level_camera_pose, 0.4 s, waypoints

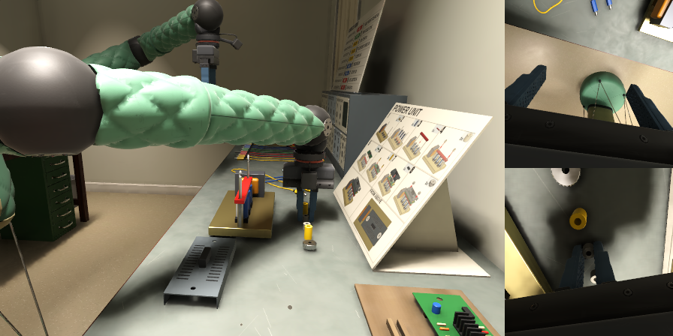R 126 292 725, 0 100 0, 100 0 -9, 15. L -129 16 1026, 0 100 1, -4 1 -100, 110. Camera 1107, 0 24 97, 100 -1 0
R532573431500600500600500491015 L468504507500600501496501400110

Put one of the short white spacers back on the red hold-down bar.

R527537433500600501600500490000
